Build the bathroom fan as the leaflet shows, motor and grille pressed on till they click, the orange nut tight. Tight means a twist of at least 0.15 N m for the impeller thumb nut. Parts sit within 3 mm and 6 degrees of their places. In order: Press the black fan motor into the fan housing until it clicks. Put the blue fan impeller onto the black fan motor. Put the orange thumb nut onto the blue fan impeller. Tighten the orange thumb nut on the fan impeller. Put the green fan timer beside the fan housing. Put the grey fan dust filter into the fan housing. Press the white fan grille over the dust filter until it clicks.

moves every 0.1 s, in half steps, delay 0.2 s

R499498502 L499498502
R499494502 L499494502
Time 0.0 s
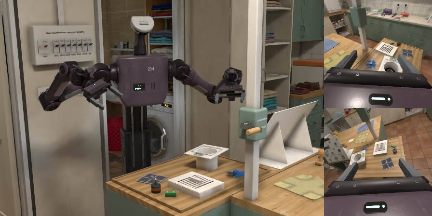C511 R444572673576548456439530427110e351581749 L578579702473532409405508531110e580591829

R499484502e500484500 L499484502e501484498
R498470504e499470502 L498470504e500470500
R498458504e498458499 L498458504e503460499
R498450504e497454492 L498450504e506456496
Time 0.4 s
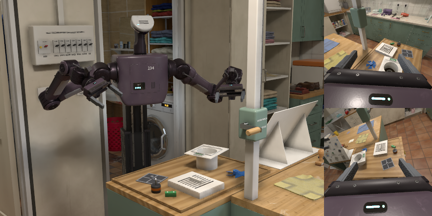C511 R444569673576548456439530427110e351580749 L578577702473532409405508531110e580590829

R499452502e499454493 L499450502e506456496
R499458502e499458497 L499458502e503458499
R499462502e500460500 L499460502e501460498
R499460502e500460500 L499460502e501460498
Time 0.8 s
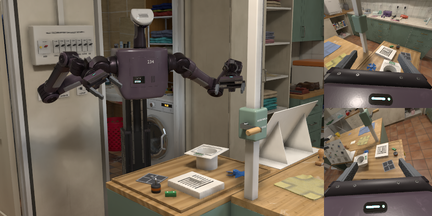C511 R444559673576548456439530427110e351570748 L578567702473532409405508531110e580581829

R498460504e500458500 L499460502e500460500
R498458504e500458500 L498458504e500458500
R499458502e500456500 L498458504e500456500
R499456502e498454499 L499456502e503454499
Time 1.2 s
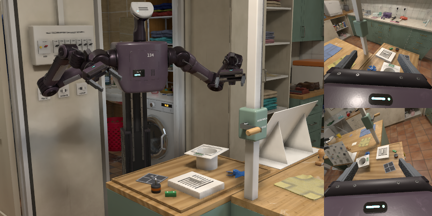C511 R444550673576548456439530427110e351562748 L578558702473532409405508531110e580572829

R499458502e498456499 L499458502e503458499
R498464504e499462502 L499464502e500462500
R498474504e502470505 L498474504e495468502
hold
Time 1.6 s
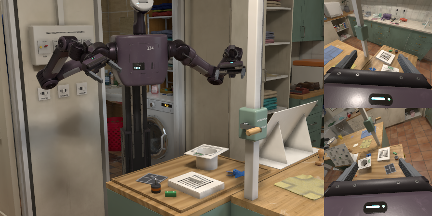C511 R444541673576548456439530427110e351552748 L578549702473532409405508531110e580563829

hold
hold
hold
hold
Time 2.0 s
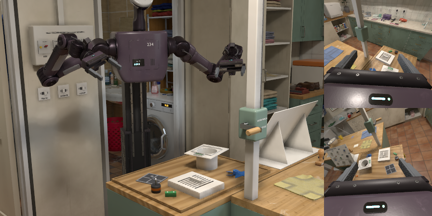C511 R444539673576548456439530427110e352549749 L578547702473532409405508531110e579559829

hold
B503495500
B509486500
B515475500
B521466500
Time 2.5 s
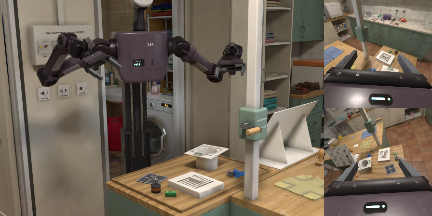C511 R444539673576548456439530427110e351549748 L578547702473532409405508531110e579559828

R487504490 B526458500
B529452500
B531448500
B533446500
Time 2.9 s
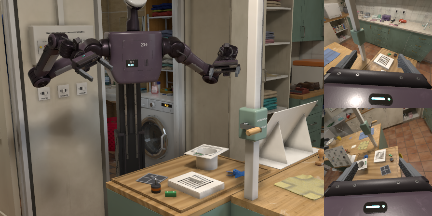C511 R433539660576548456439530427110e341549736 L567547689473532409405508531110e569559816

B534445500
B533446500
B530450500
B527455500
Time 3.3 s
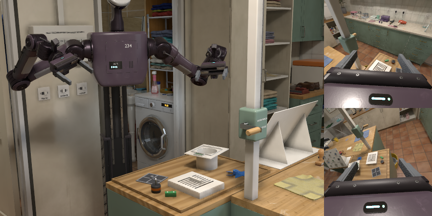C511 R415539639576548456439530427110e323549714 L549547668473532409405508531110e551559795

B523462500
B518471500
B513480500
B506490500
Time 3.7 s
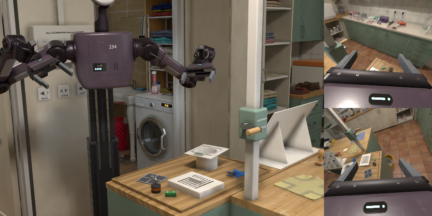C511 R399539620576548456439530427110e308549697 L533547649473532409405508531110e535559777

hold
hold
L502498505
hold
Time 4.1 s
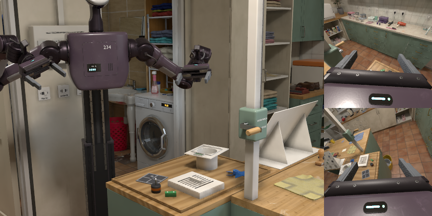C511 R395539615576548456439530427110e303549692 L529547645473532409405508531110e531559772

hold
hold
hold
hold
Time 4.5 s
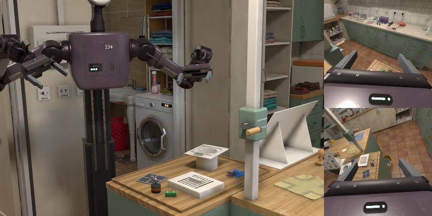C511 R396539616576548456439530427110e303549692 L530547645473532409405508531110e532559772

hold
L498502504500500500460
L490522493508498497460
L477546483517498497460
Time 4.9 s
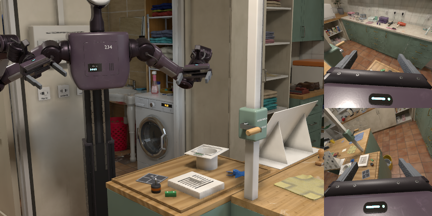C511 R396539616576548456439530427110e303549692 L530547645473532409405508531110e532559772

L466568473527498495460
L461582469534496494472
L464580473532496493500
L468570479527496495500
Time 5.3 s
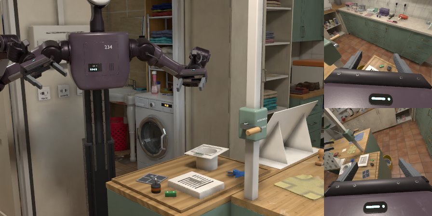C511 R396539616576548456439530427110e303549692 L525556641475543414405507531078e536554770

L473566483527496495500e529472443
L474564484527496495500e508522425
L471564482527496495500e493550415
L464572477529496494500e489544405
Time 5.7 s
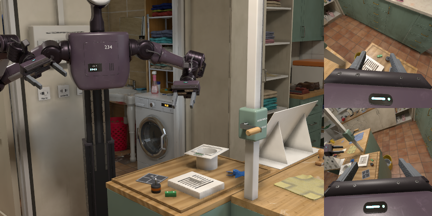C511 R396539616576548456439530427110e303549692 L518573635480563425404504529064e545544760

L462580473534496494500
L457584474536496493500e477528384
L454584475536496493500e478506384
L459584474537496491500e478488384
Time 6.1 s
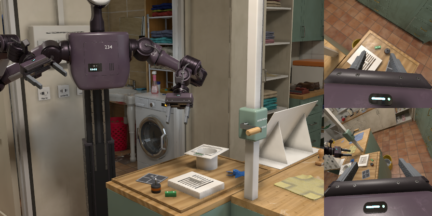C511 R396539616576548456439530427110e303549692 L512589630485579441404502527064e542553740

L460584477537496491500e470478383
L458584476536496493500e459474384
L459586474536496493500e444472382
L463582476535496492500e431472387
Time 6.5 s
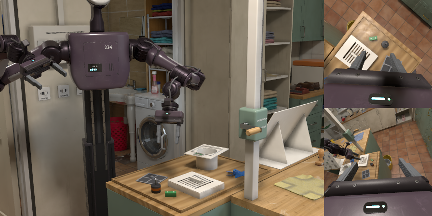C511 R396539616576548456439530427110e303549692 L502608624492593465403500524064e537552715

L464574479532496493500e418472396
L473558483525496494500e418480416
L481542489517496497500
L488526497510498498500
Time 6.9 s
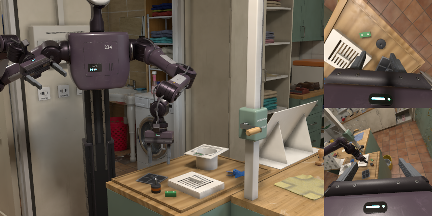C511 R396539616576548456439530427110e303549692 L493627618498600491402500522064e522546691

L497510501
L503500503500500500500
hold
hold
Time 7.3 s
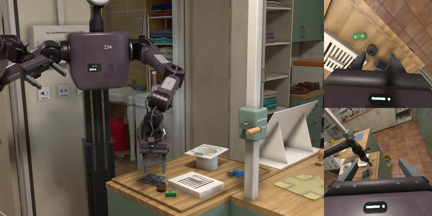C511 R395539616576548456439530427110e304549692 L490633615500600500402500520064e512545683

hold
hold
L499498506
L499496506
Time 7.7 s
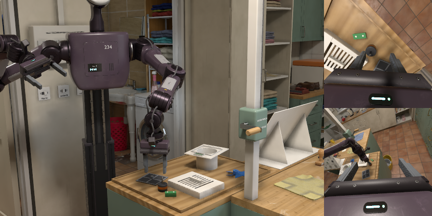C511 R396539616576548456439530427110e304549692 L491633615500600500402500520064e512545683

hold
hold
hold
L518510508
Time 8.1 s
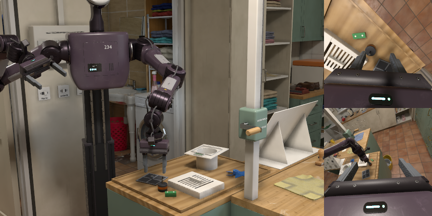C511 R396539616576548456439530427110e304549692 L490633616500600500402500520064e513545683

L534524513
L536540517
L527548513
L517550510
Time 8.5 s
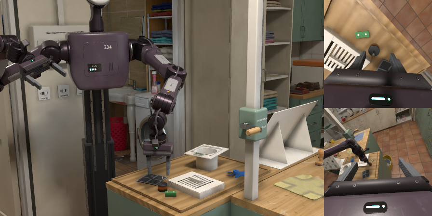C511 R395539616576548456439530427110e304549692 L495637617500600500402500520064e514546685

L505544504
L498536504
L498528504
L501516503
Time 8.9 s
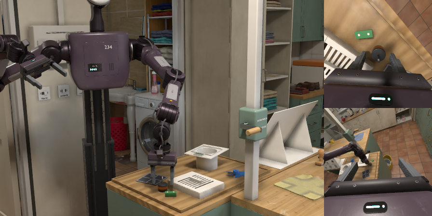C511 R396539616576548456439530427110e304549692 L497647618500600500402500520064e512550685

hold
L502498505
L502498505500500500460
L500498504500500500460
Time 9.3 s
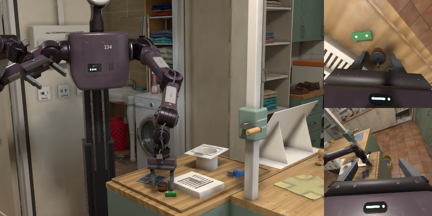C511 R396539616576548456439530427110e304549692 L497651618500600500402500520064e510551685

L501498503500500500460
L501498503
hold
hold
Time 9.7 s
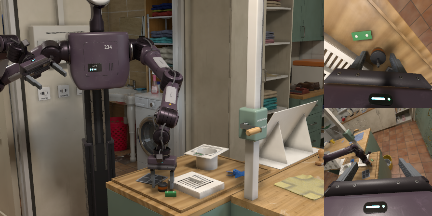C511 R396539616576548456439530427110e304549692 L498651618500600500402500520064e510551685

hold
L500498504500500500460
L500498504500500500461
hold
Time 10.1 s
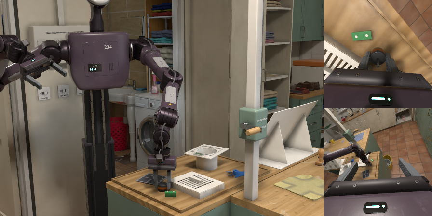C511 R396539616576548456439530427110e304549692 L497651618500600500402500520039e509551685

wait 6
L502498505
hold
hold
L504474506500498500500
L508450512500496500500
L521432527499490502500
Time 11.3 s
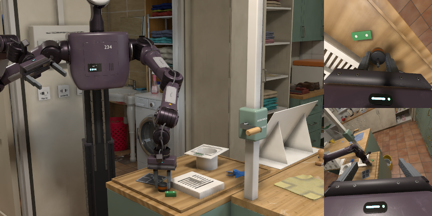C511 R396539616576548456439530427110e304549692 L497651618500600500402500520039e510551685

L535424545499486502500e572472540
L547424557500480500500e577456544
L550432567500478500500e573448547
L554448573500476500500e570442554
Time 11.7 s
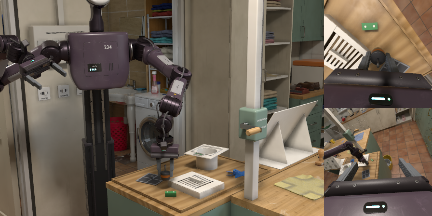C511 R396539616576548456439530427110e304549692 L502638623500600500401500513039e522547691

L559462578502472501500e563440560
L562474581502470501500e553456566
L563484584502470501500e546472576
L564492585502470501500
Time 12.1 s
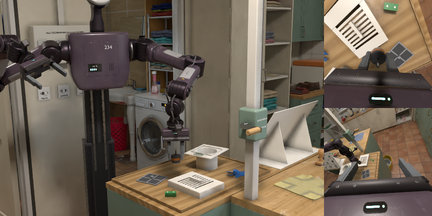C511 R396539616576548456439530427110e304549692 L513626638500600499400500495039e538535704

L564496585500472500500
L564500585500472500500
L563502584500470500500
L563502582500470500500
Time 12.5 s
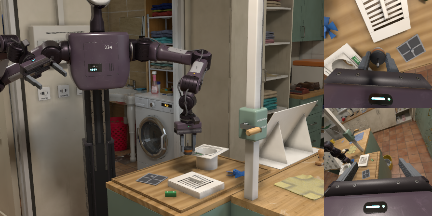C511 R396539616576548456439530427110e303549692 L528624656500600500404500473039e548530723

L562500581500472500500
L556500574500474500500
L548500564500478500500
L535500549502482501500
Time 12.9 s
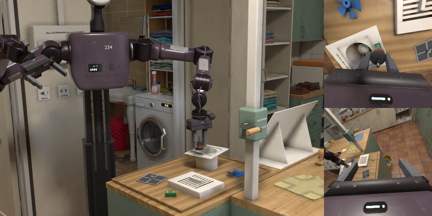C511 R396539616576548456439530427110e303549692 L542625674500600500412500452039e551527742

L524498533500488500500
L510498516
L502498505
hold
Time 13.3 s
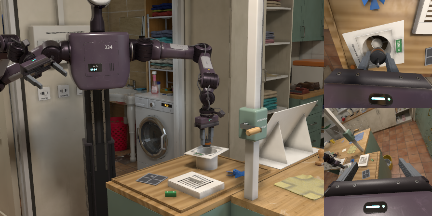C511 R396539616576548456439530427110e303549692 L550625685500600500420500440039e551524752

hold
hold
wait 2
L497498501
L496498500
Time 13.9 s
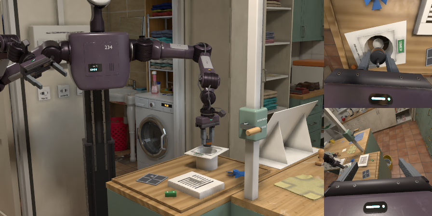C511 R396539616576548456439530427110e303549692 L551625685500600500420500440039e551524752

hold
hold
hold
L497520501
L497544501
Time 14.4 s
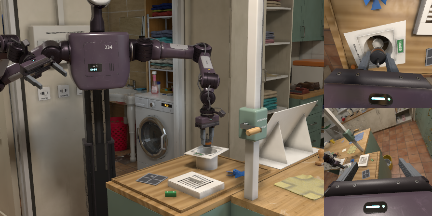C511 R396539616576548456439530427110e303549692 L550625685500600500420500440039e551524752

L498566499
L500576500501498498500
L499570502
L499554502
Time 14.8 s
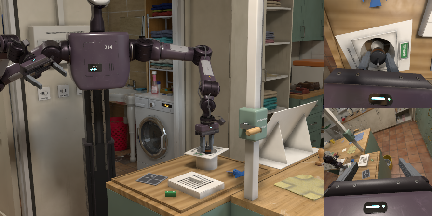C511 R396539616576548456439530427110e303549692 L550636685499600500420500440039e551527749

L498540504
L498532504
L498528504
L497524501
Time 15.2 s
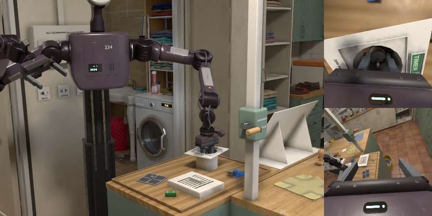C511 R396539616576548456439530427110e303549692 L550648685500600501420500439039e550532744

L499522502
hold
hold
hold
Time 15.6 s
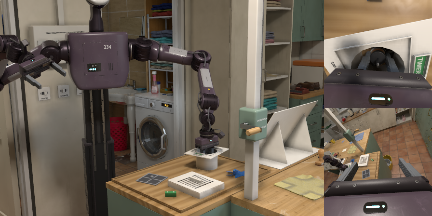C511 R395539617576548456439530427110e303549692 L550650685501600500421501439039e550533742

L499510502
L499498502499500502512
L497496501
L497496501
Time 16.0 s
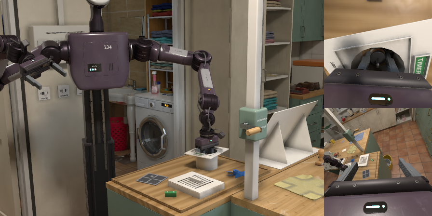C511 R396539616576548456439530427110e303549692 L550650685500600500421501439039e550533742

hold
L497492505
L498474504
L500452500
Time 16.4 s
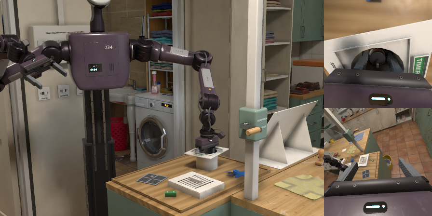C511 R396539616576548456439530427110e303549692 L550649685500600500421500439051e550533743

L500428500
L501412498500500500492
L519418482502496501500
L539436463502492501500
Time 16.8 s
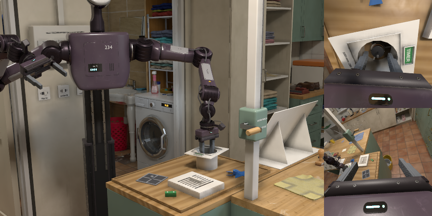C511 R396539616576548456439530427110e303549692 L550637685500600500421500439051e551529747

L556468445500488500500
L567500436500486500500e498514428
L570520433500486500500e493522411
L570526435501486498500e484524405
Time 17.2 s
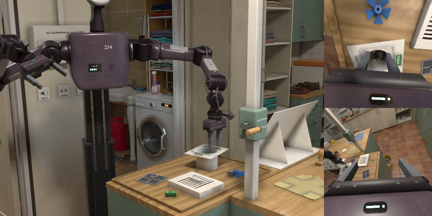C511 R396539616576548456439530427110e303549692 L560627676499600500425500434043e551527744

L558530445501488498500
L550528455499490497500
L537522468499492497500
L523514478
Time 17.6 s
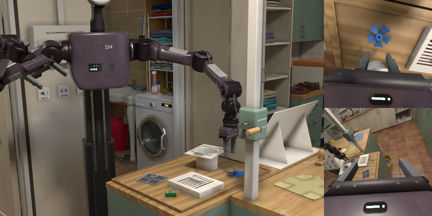C511 R396539616576548456439530427110e303549692 L574633662499600501432500427043e548532725

L511506490498498499500
hold
hold
hold
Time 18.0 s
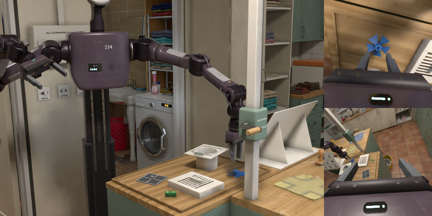C511 R396539616576548456439530427110e304549692 L579636657499600500434500425043e543535714

L499520502
L498540499501500498500
L498550499
L498548499
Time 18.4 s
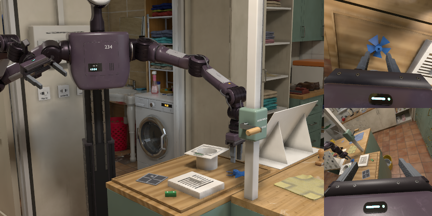C511 R396539616576548456439530427110e304549692 L579639657500600500434500425043e543536714

L498540504
L498530504498502499500
L498514504
L498502504
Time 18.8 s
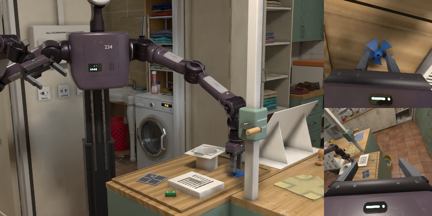C511 R396539616576548456439530427110e303549692 L579649657500600501434501425043e537543707

hold
L497498503500500500460
L497498503500500500460
L497498503500500500460
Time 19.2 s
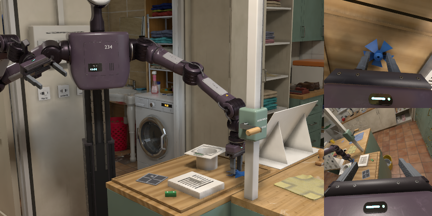C511 R396539616576548456439530427110e304549692 L579650657500600500434500425043e535544705

hold
L497498505500500500461
hold
hold
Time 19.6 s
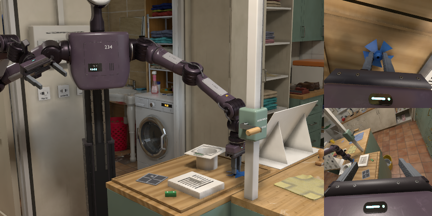C511 R396539616576548456439530427110e304549692 L579651657500600500434500425023e535544705

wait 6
L496496505
L495496506
hold
hold
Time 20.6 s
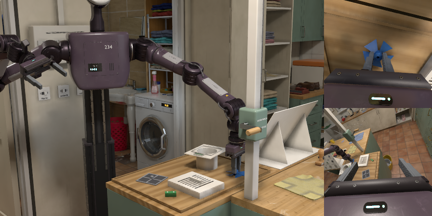C511 R396539616576548456439530427110e304549692 L579650657500600500433500425023e535544705

hold
L497476503
L495452502500498500500
L493428506
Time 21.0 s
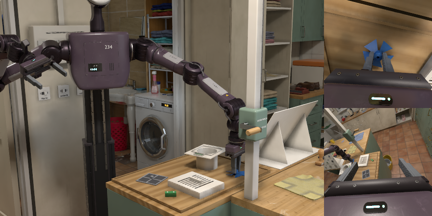C511 R396539616576548456439530427110e304549692 L579650657500600500433500425023e536544706

L485414513
L473412525
L460424539
L444448554
